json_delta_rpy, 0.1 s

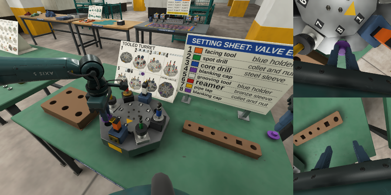R 351 -372 212, 0 0 -100, -54 -84 0, 54. L 433 201 128, 0 0 -100, -100 -8 0, 19. Base. Head 6 40. Camera 114 8 506, 76 7 -64, 10 -100 0

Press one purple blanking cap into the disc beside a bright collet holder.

{"left": {"grip": 0.00}}
